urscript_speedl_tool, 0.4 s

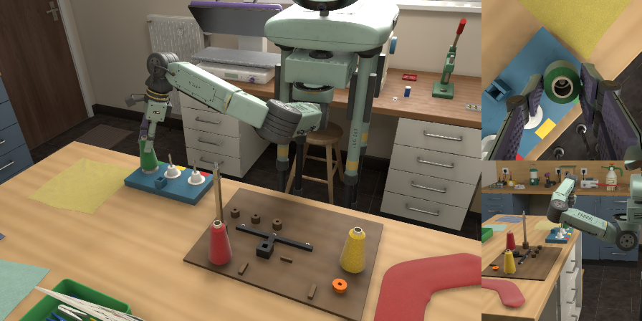R -303 557 1008, -32 94 -9, -30 -1 95, 39. Base. Camera 1576, -2 53 85, 100 3 0

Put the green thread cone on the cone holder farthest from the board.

speedl(in_tool([0.000, 0.000, 0.002, 0.00, 0.00, 0.00]), a=5)
rq_move(145)
set_base([0.000, 0.000, 0.000])
